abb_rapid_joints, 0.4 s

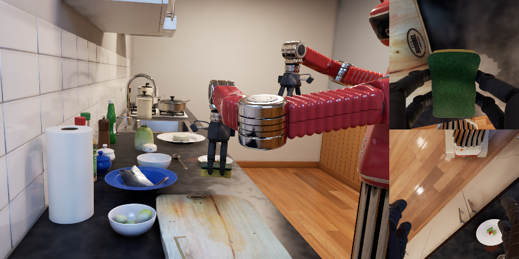R joints 104 39 -80 109 104 -103 -17, 439 -150 253, 0 0 -100, 0 100 0, 126, tips 18 -74 147, 18 74 147, -18 74 147, -18 -74 147. L joints 74 59 -70 109 -97 97 -13, 472 314 93, 0 0 -100, 50 -86 0, 46, tips 18 30 147, 18 -32 147, -18 -31 147, -18 32 147. Torso joints 488. Camera -48 1118 382, 60 -78 -18, -79 -61 4
T_ROB_R: MoveAbsJ [103.6,39.3,-80.4,109.5,104.5,-102.8,-17.5], vmax, fine, tool0;
T_ROB_R: g_MoveTo 126.1;
T_ROB_R: Set_thumb [18.4,-73.8,146.7];
T_ROB_R: Set_index [18.4,73.6,146.7];
T_ROB_R: Set_middle [-18.4,73.6,146.7];
T_ROB_R: Set_ring [-18.4,-73.7,146.7];
T_ROB_L: MoveAbsJ [73.8,59.3,-69.5,108.6,-97.3,97.3,-12.6], vmax, fine, tool0;
T_ROB_L: g_MoveTo 45.5;
T_ROB_L: Set_thumb [18.1,30.0,146.8];
T_ROB_L: Set_index [18.4,-31.5,147.0];
T_ROB_L: Set_middle [-18.4,-30.9,146.9];
T_ROB_L: Set_ring [-18.4,32.0,147.4];
Set_torso [488.1];

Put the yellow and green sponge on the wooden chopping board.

T_ROB_L: MoveAbsJ [70.3,72.5,-67.8,111.2,-95.5,93.6,-22.6], vmax, fine, tool0;
T_ROB_L: g_MoveTo 30.1;
T_ROB_L: Set_thumb [18.1,25.7,146.0];
T_ROB_L: Set_index [18.4,-24.7,145.9];
T_ROB_L: Set_middle [-18.4,-25.2,146.0];
T_ROB_L: Set_ring [-18.4,26.5,145.9];
